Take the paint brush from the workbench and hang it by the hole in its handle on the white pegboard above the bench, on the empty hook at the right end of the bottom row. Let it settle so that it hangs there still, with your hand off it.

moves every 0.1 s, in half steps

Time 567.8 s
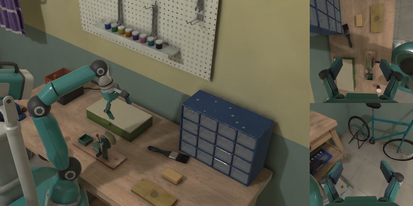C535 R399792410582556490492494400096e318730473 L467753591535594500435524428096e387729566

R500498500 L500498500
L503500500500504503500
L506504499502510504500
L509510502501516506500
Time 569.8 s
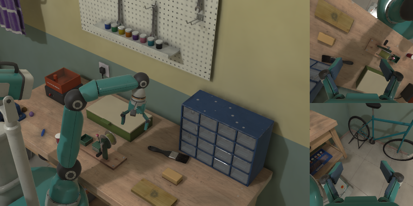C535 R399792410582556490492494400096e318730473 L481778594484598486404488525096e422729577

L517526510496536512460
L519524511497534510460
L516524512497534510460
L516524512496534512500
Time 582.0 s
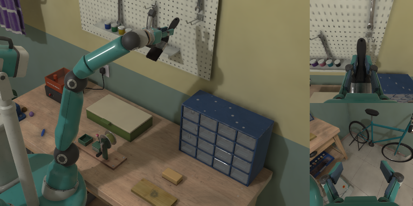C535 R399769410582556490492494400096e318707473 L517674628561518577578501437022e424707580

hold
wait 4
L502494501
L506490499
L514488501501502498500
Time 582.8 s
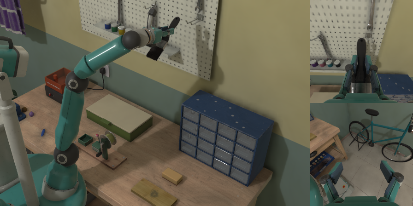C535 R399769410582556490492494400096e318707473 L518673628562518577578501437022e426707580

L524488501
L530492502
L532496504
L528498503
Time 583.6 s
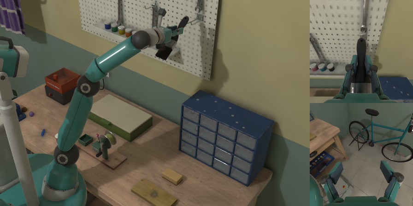C535 R399769410582556490492494400096e318707473 L527673629562517576578501437022e437710578

L504506505
L502504504
L502506504
L504508505
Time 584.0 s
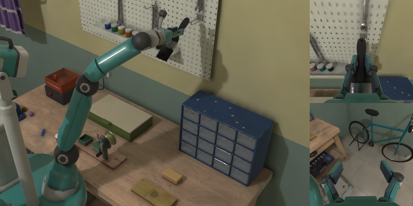C535 R399769410582556490492494400096e318707473 L528675630562517576577501437022e436709578

L502510507
L504512505
L502510504
L502508504
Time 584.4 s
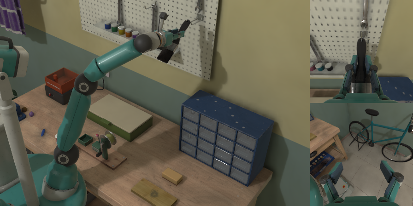C535 R399769410582556490492494400096e318707473 L528678631562517576578501437022e435709578

L502508504501500498500
L504508505505500496500
L502510507506498495500
L502510507509498494500
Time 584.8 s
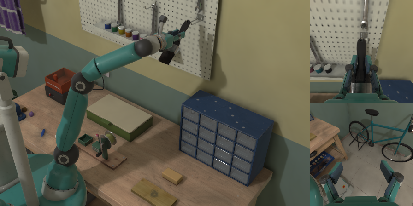C535 R399769410582556490492494400096e318707473 L529679632563511577578501437022e431708579

L504512505512500491500
L505514506513500489500
L505514506512500491500
L507514508512500491500
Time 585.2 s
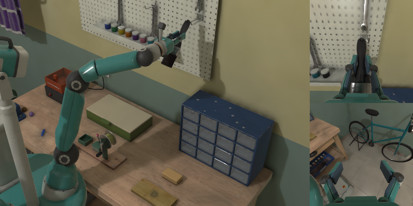C535 R399769410582556490492494400096e318707473 L530681633563496578578501437022e426707579

L507514510513498489500
L507514510514498491500
L509514512514498491500
L511512513513498489500
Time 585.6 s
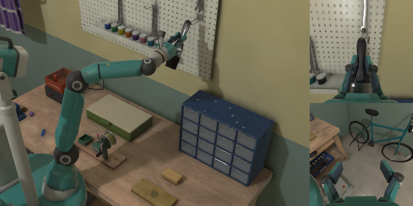C535 R399769410582556490492494400096e318707473 L532684635560478577579501439022e426707579

L509512514514498488500
L511512515517498487500
L513512517519498487500
L513510517521496485500
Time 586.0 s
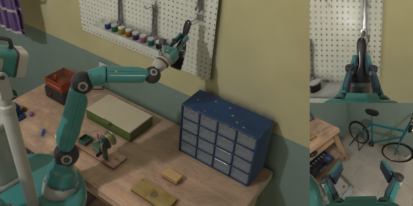C535 R399769410582556490492494400096e318707473 L534687638556460573580502440022e431708580

L514508518522494484500
L514504518521494485500
L513502519519494487500
L510498517517494487500
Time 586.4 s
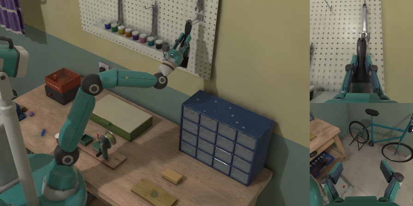C535 R399769410582556490492494400096e318707473 L537688642548443567583502444022e440712582

L509498514514496491500
L509500512510498493500
L506500509506498495500
L502500507
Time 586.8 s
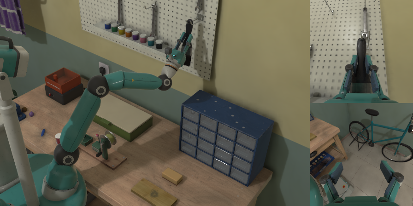C535 R399769410582556490492494400096e318707473 L539689644543437564584502445022e446716584

hold
hold
L500498500
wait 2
L500496500500500500538
hold
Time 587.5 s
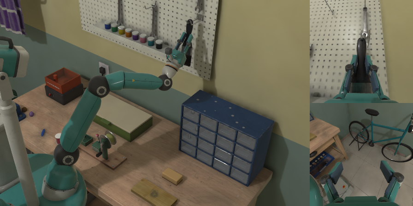C535 R399769410582556490492494400096e318707473 L539689645543437564584502445022e447716584

hold
hold
hold
hold
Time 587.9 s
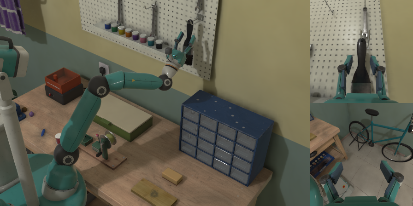C535 R399769410582556490492494400096e318707473 L539689645543437564584502445056e447716584

hold
hold
L498500499
L495502494
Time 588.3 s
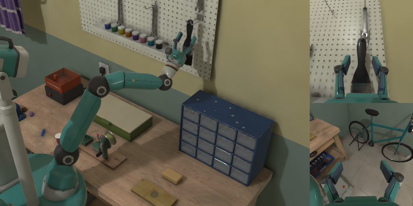C535 R399769410582556490492494400096e318707473 L539689645543437564584502445060e447716584

L489506487
L482512474
L474520464500500500536
L470524456
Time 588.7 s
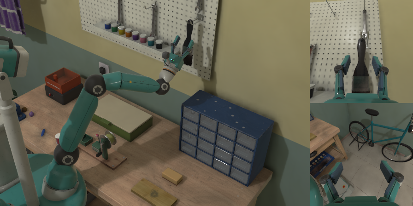C535 R399769410582556490492494400096e318707473 L536691640544437564584502445060e443713583

L468526452
L464528451
L465528452
L470524456
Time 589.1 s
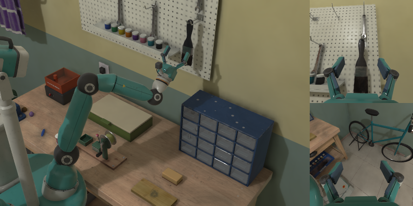C535 R399769410582556490492494401096e318707473 L529698630544437564584502445087e436710580

L474520464501500498500
L482514474
L489508485
L495504494
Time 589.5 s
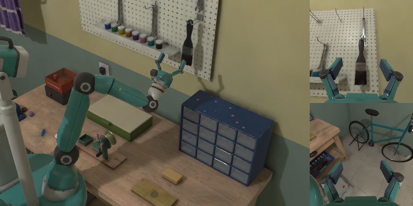C535 R399769410582556490492494400096e318707473 L524702622544436564583502445096e434709580

hold
L500498500
hold
hold
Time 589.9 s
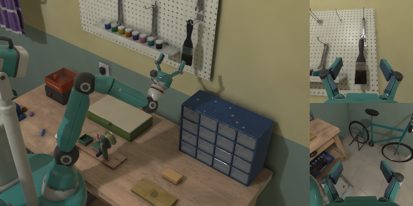C535 R399769410582556490492494400096e318707473 L524702622543436564583502445096e434709580

hold
hold
hold
hold
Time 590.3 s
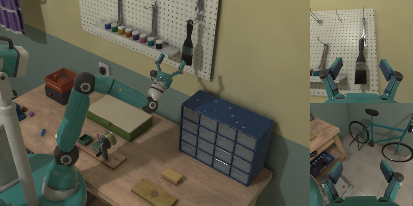C535 R399769410582556490492494400096e318707473 L524702622543436564583502445096e434709580

hold
hold
hold
hold
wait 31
done
